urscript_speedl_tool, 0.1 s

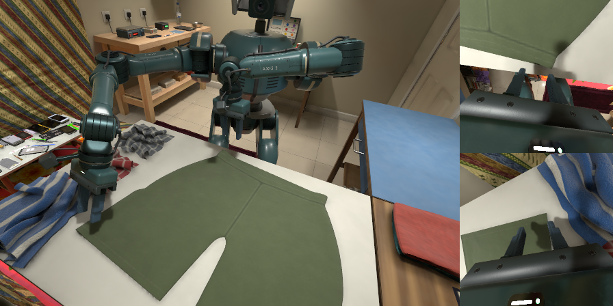R -307 461 319, -17 88 -44, -84 10 53, 45. L 35 404 614, 9 99 -5, -84 10 53, 44. Base. Camera 1275, 4 62 78, 100 -7 0

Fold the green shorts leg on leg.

speedl(in_tool([0.000, 0.000, 0.000, 0.00, 0.00, 0.00]), a=5) # right
rq_move(150) # right
speedl(in_tool([0.003, 0.059, 0.101, 0.00, 0.00, 0.00]), a=5) # left
rq_move(153) # left
set_base([0.000, 0.000, 0.00])
